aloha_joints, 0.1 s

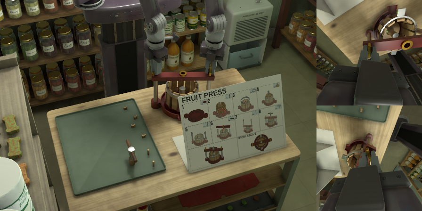R joints -30 28 35 94 1 23 100, 385 0 1083, 1 1 -100, -94 -34 -1, 14. L joints 3 33 32 89 1 26 -39, 457 210 1082, 0 -1 -100, -59 -81 0, 14. Torso joints 939. Base. Camera 1646 -447 2173, -68 25 -69, 34 94 1
[0.052, 0.568, 0.553, 1.560, 0.012, 0.453, -0.688, 0.15, -0.520, 0.495, 0.609, 1.635, 0.010, 0.393, 1.739, 0.15, 0.939, 0.000, 0.000, 0.000]

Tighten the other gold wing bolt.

[0.048, 0.567, 0.555, 1.561, 0.000, 0.451, -0.953, 0.10, -0.518, 0.489, 0.614, 1.644, 0.002, 0.385, 2.023, 0.10, 0.939, 0.000, 0.000, 0.000]
